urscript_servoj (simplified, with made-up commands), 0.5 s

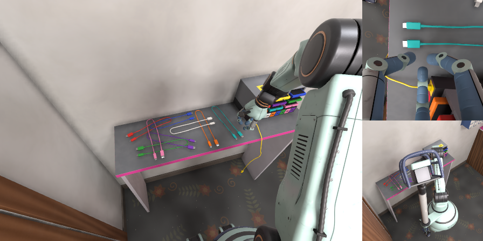R joints 31 32 101 20 42 -29, 442 -234 911, 10 13 -99, 95 -30 6, 19, tips 0 -21 146, 13 8 147, -14 8 147. Torso joints 279. Base. Head -15 50. Camera 47 190 1525, 62 -17 -77, -26 -97 0
servoj([0.5494, 0.5505, 1.7636, 0.3521, 0.7255, -0.5100])
rq_move(221)
set_thumb([0.000, -0.021, 0.146])
set_index([0.013, 0.008, 0.147])
set_middle([-0.014, 0.008, 0.147])
set_torso([0.279])
set_base([0.000, 0.000, 0.0000])
set_head([-0.2634, 0.8733])

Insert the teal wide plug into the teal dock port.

servoj([0.4471, 0.5781, 1.7540, 0.1063, 0.6973, -0.6694])
set_index([0.013, 0.009, 0.147])
set_middle([-0.013, 0.008, 0.146])
